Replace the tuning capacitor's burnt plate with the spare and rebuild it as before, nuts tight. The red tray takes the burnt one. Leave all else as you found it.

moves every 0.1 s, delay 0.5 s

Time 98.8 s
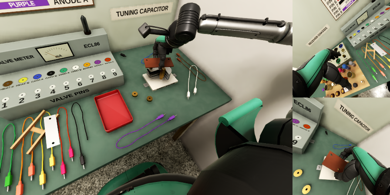C555 R520581352499600500486500599051t515513624i524579625m506579625r490542556l478541551e607526303 L389547243499600500546500411096t515512623i521394624m504394625r487393622l472396602e418517141 E472547

R482537474500513500500
R487537481499508500500
R493533489500504500500
R498525496e488507505
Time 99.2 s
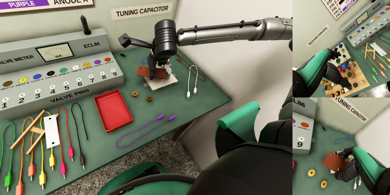C555 R513587342499600500511500599051t514513624i524579625m506579625r490543556l478541551e596522312 L389547243499600500546500411096t515512623i521394624m504394625r487393622l472396602e418517141 E472547

R500518499
R500509500
hold
hold
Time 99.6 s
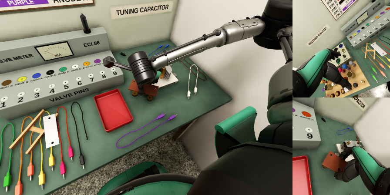C555 R507600331500600501529499596051t514513624i524579625m506579625r490543556l478541551e579524321 L389546243499600500546500411096t515512623i521394624m504394625r487393622l472396602e418517141 E472547

hold
hold
hold
R500499500
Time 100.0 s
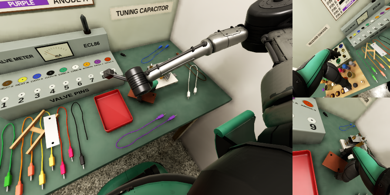C555 R506609330500600501530499595051t514513624i524579625m506579625r490543556l478541551e575527323 L389547243499600500546500411096t515512623i521394624m504394625r487393622l472396602e418517141 E472547

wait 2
Rt501509499i499496500m500495499
R500500500t500501500i500499500m500499500
Rt500499500i500501500m500501500
R500499500t500499500i500502500m500502500
Rt500499500i500503500m500503500
Rt500498500i500503500m500503500
Rt500495500i500505500m500505500r500498503l500499503
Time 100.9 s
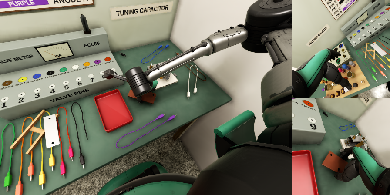C555 R506609330500600501530499595051t514513624i524579625m506579625r490543556l478541551e575527323 L389547243499600500546500411096t515512623i521394624m504394625r487393622l472396602e418517141 E472547

Rt501496500r500497504
Rt501498500r500498507l501498506
R500495500
R500486500r500500504l500500503
